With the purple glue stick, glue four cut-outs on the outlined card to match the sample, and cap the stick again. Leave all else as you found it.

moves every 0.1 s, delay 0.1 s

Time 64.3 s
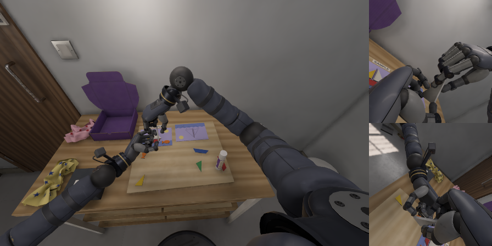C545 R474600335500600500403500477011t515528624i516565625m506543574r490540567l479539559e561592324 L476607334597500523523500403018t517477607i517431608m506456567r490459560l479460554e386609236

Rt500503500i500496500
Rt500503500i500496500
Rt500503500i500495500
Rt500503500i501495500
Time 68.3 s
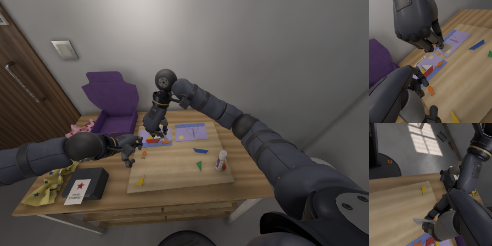C545 R478609339516597519434525429000t515534624i517550625m506545567r490541559l478541554e554586327 L454620320509599493474496404027t516483607i517424608m506457574r490460566l479461559e374560257

R509517504511469493500e499485505 L499518490491538511500
R509517504511470495500e501493502 L499519490492540507500
R509519504512470496500 L499519489493541505500
R509519505513469497500 L499520490495541502500
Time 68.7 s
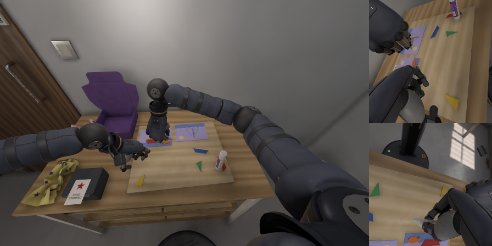C545 R481616341513592538469540414000t515534624i517550625m506545567r490541559l478541554e553579330 L453626316488598482433478429027t516482607i517424608m506457574r490460566l479461559e378555263

R510519504512469499500 L499520490497541498500
R510520504512469501500 L498520491498541495500
R511521505513470502500 L498521491499541493500
R511521506512470503500 L498521493501540490500
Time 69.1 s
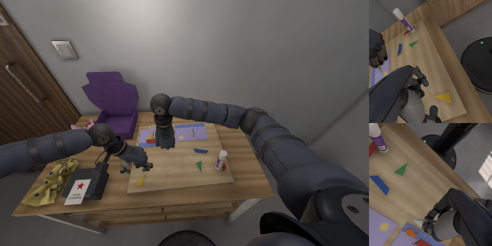C545 R485625344489581558513559420000t515534624i517550625m506545567r490541559l478541554e559580329 L452636311480597488403478487027t516482607i517424608m506456574r490460566l479461559e381562266

R511522507512469504500 L497521494502540488500
R511525507511469506500 L497523494502536487500
R512528507510470507500 L498527495502531488500e509521504
R511530507509472507500 L498526497502522491500
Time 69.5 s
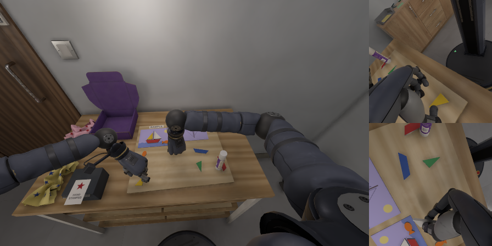C545 R489635347457568559540573444000t515534624i517550625m506545567r490541559l478541554e572583326 L451646309494600497408495540027t516482607i517424608m506457574r490460566l479461559e383573267

R509532506508475507500 L499521498502513495500
R507530504505482506500 L499514499
R504523502503490503500
R501515501501495501500 L500501500500500500500
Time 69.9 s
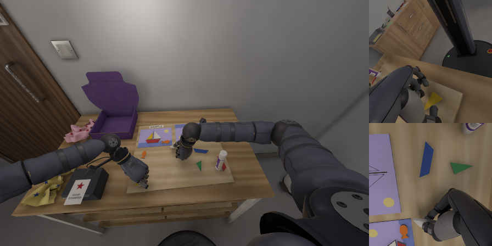C545 R491647349434558548547581466000t515534624i517550625m506545567r490541559l478541554e584586320 L451654308500600500416500554027t516482607i517424608m506457574r490460566l479461559e386579268

R500508500
R500503500
hold
R500500500
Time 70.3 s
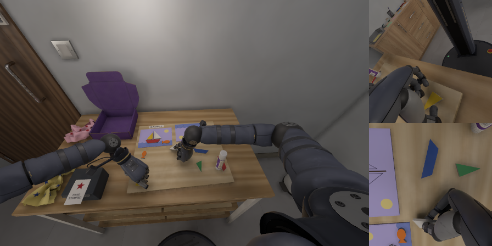C545 R491650349433558546548582468000t515534624i517550625m506545567r490541559l478541554e585588319 L451654308500600500416500554027t516482607i517424608m506457574r490460566l479461559e386579268

hold
Rt502507498r500501499l500500499
Rt501503499
Rt500499500i500501500r500499500l500500501
Rt500498500i500502501r500499501l500500501
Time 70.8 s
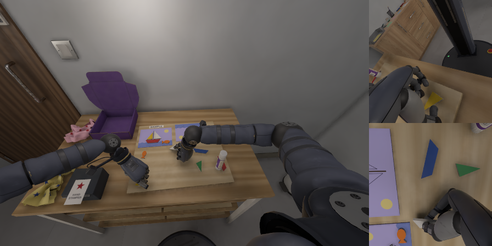C545 R491650349433558546547582467000t515534624i517550625m506545567r490542559l478541554e585588319 L451654308500600500416500554027t516482607i517424608m506456574r490460566l479461559e386579268

Rt500498500i499504501
Rt500497500i499505502
Rt500493500i498513501m500499502r500500502l500500501
Ri498513500m500499505r500500503l500500502
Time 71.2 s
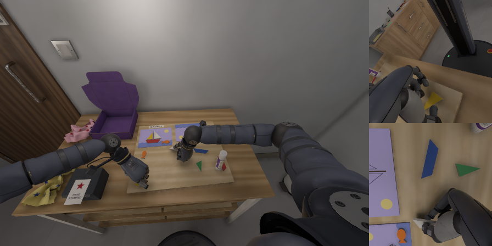C545 R491650349433558546548582467002t515531624i516552626m506545567r490541560l478541554e585588319 L451654308500600500416500554027t516482607i517424608m506457574r490460566l479461559e386579268

Rt500498500i499509500m500500502r500500504
Rt500503500m500500502l500500502
Rt500505500m500500502r500500502
R502498499i500500499m500499504r500500502l501499503
